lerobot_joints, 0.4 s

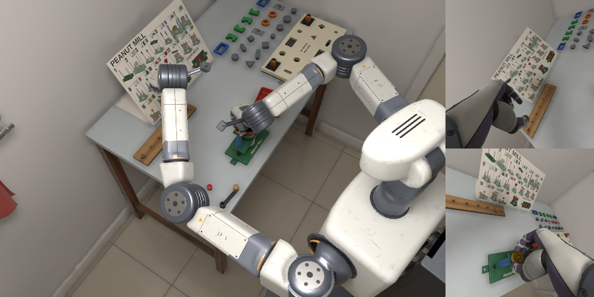R joints 93 26 -99 108 56 -95 111, 549 -79 177, 0 1 -100, 88 -47 0, 22, tips 16 29 124, 24 66 124, 6 67 124, -10 43 56, -22 42 51. L joints 82 11 -55 61 51 -81 21, 728 39 302, 0 1 -100, -94 33 0, 15, tips 15 -25 125, 15 -68 125, 6 -43 74, -10 -40 66, -21 -40 59. Torso joints 743. Base. Camera 45 480 1268, 38 -36 -85, -71 -70 -2
{"right_j1.pos": 93.2, "right_j2.pos": 25.8, "right_j3.pos": -99.1, "right_j4.pos": 107.9, "right_j5.pos": 55.6, "right_j6.pos": -94.6, "right_j7.pos": 110.8, "right_grip.pos": 23, "right_thumb_x.pos": 15.8, "right_thumb_y.pos": 29.3, "right_thumb_z.pos": 123.8, "right_index_x.pos": 23.5, "right_index_y.pos": 65.7, "right_index_z.pos": 124.5, "right_middle_x.pos": 6.4, "right_middle_y.pos": 66.6, "right_middle_z.pos": 124.1, "right_ring_x.pos": -9.9, "right_ring_y.pos": 43.1, "right_ring_z.pos": 55.6, "right_little_x.pos": -21.7, "right_little_y.pos": 41.9, "right_little_z.pos": 51.0, "left_j1.pos": 82.3, "left_j2.pos": 10.8, "left_j3.pos": -54.7, "left_j4.pos": 61.3, "left_j5.pos": 51.0, "left_j6.pos": -80.5, "left_j7.pos": 21.1, "left_grip.pos": 16, "left_thumb_x.pos": 15.3, "left_thumb_y.pos": -25.4, "left_thumb_z.pos": 124.6, "left_index_x.pos": 15.3, "left_index_y.pos": -68.3, "left_index_z.pos": 125.1, "left_middle_x.pos": 6.3, "left_middle_y.pos": -43.4, "left_middle_z.pos": 74.1, "left_ring_x.pos": -9.8, "left_ring_y.pos": -39.9, "left_ring_z.pos": 66.1, "left_little_x.pos": -21.1, "left_little_y.pos": -39.5, "left_little_z.pos": 59.0, "t1.pos": 742.8, "forward.pos": 0.0, "left.pos": 0.0, "turn_left.pos": 0.0}

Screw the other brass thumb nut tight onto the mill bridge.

{"right_j1.pos": 92.8, "right_j2.pos": 24.5, "right_j3.pos": -98.6, "right_j4.pos": 106.3, "right_j5.pos": 56.6, "right_j6.pos": -97.5, "right_j7.pos": 114.3, "right_grip.pos": 7, "right_thumb_x.pos": 21.9, "right_thumb_y.pos": 57.5, "right_thumb_z.pos": 112.7, "right_index_x.pos": 21.4, "right_index_y.pos": 53.2, "right_index_z.pos": 120.4, "right_middle_x.pos": 5.8, "right_middle_y.pos": 53.2, "right_middle_z.pos": 118.5, "right_ring_x.pos": -10.0, "right_ring_y.pos": 43.3, "right_ring_z.pos": 55.2, "right_little_x.pos": -21.1, "right_little_y.pos": 41.1, "right_little_z.pos": 51.8, "left_j1.pos": 82.3, "left_j2.pos": 10.8, "left_j3.pos": -54.7, "left_j4.pos": 61.2, "left_j5.pos": 51.0, "left_j6.pos": -80.5, "left_j7.pos": 21.0, "left_grip.pos": 16, "left_thumb_x.pos": 15.2, "left_thumb_y.pos": -25.5, "left_thumb_z.pos": 124.6, "left_index_x.pos": 14.7, "left_index_y.pos": -68.8, "left_index_z.pos": 125.5, "left_middle_x.pos": 6.3, "left_middle_y.pos": -43.6, "left_middle_z.pos": 74.4, "left_ring_x.pos": -9.9, "left_ring_y.pos": -40.0, "left_ring_z.pos": 65.6, "left_little_x.pos": -20.7, "left_little_y.pos": -39.5, "left_little_z.pos": 59.1, "t1.pos": 742.8, "forward.pos": 0.0, "left.pos": 0.0, "turn_left.pos": 0.0}
